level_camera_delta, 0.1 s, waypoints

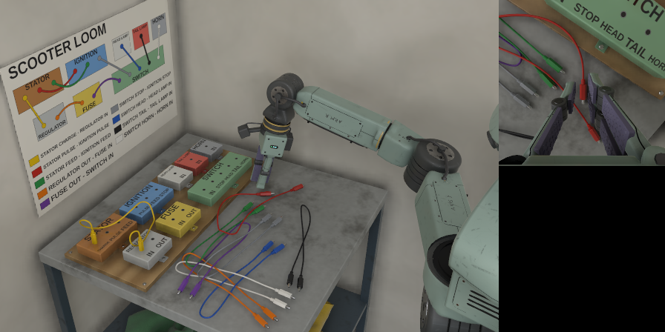R 21 837 1197, -22 97 -2, -5 0 100, 17. Base. Camera 892, -1 56 83, 100 1 0

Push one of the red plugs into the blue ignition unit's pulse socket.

R500505501501500500500 B500500500
